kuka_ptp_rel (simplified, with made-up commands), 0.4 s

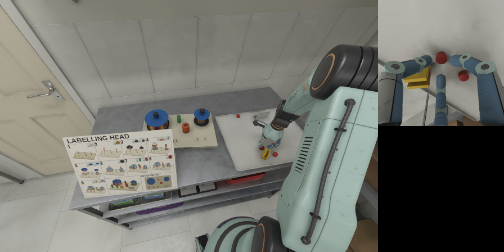R joints 37 39 105 5 32 35, 393 -301 893, 1 0 -100, 24 -97 1, 34, tips 0 -25 147, 22 12 146, -22 13 146. Torso joints 316. Base. Head -12 50. Camera 44 194 1564, 63 -14 -76, -21 -98 0

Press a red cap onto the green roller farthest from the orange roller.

PTP_REL {A1 -0.01, A2 3.30, A3 -0.38, A4 0.44, A5 -2.92, A6 -0.50}
GRIP(34.7)
